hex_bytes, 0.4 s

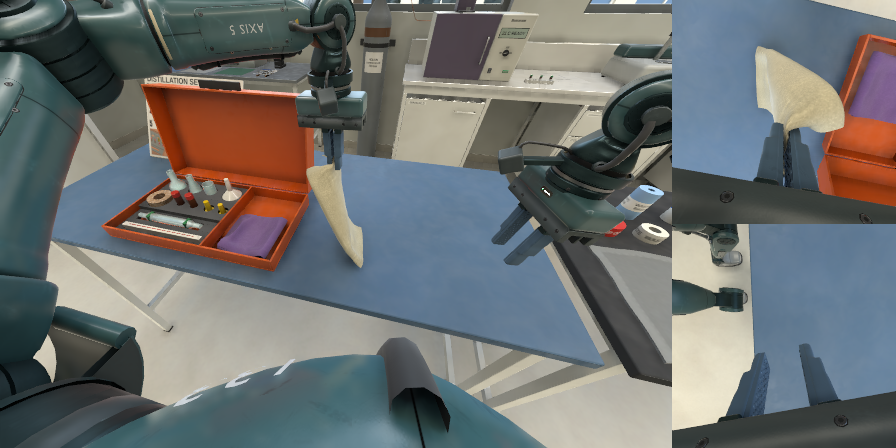R 274 280 236, -14 99 1, 1 0 100, 31. L -2 227 410, 4 100 -1, -96 5 26, 4. Base. Head 14 44. Camera 458, 0 69 72, 100 0 0

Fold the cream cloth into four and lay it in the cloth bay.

800800800800800800B7C7668A858B800800800F24800800800800800
